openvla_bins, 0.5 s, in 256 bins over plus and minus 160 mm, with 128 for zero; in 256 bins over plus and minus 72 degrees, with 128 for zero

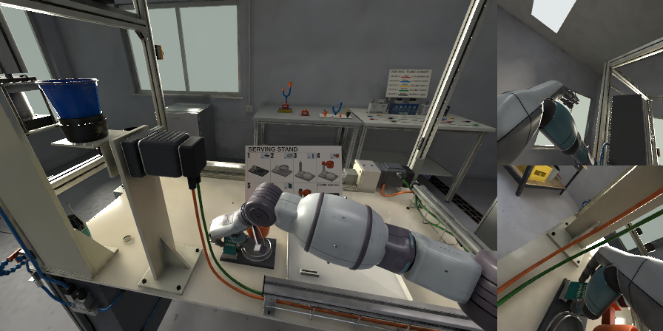R -62 256 676, 7 69 72, -98 -7 16, 23, tips 20 27 153, 22 87 155, 9 55 81. L -583 -227 73, -10 -21 97, 67 70 22, 119, tips 21 14 152, 30 -130 154, 6 -130 154. Base. Head 10 27. Camera 600, 0 -89 -45

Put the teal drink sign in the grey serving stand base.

128 129 126 124 128 130 18 128 128 128 128 128 128 128 128 128 128 128 128 128 128 128 255 128 128 128 128 128 128 128 128 128 128 128 128 128 128
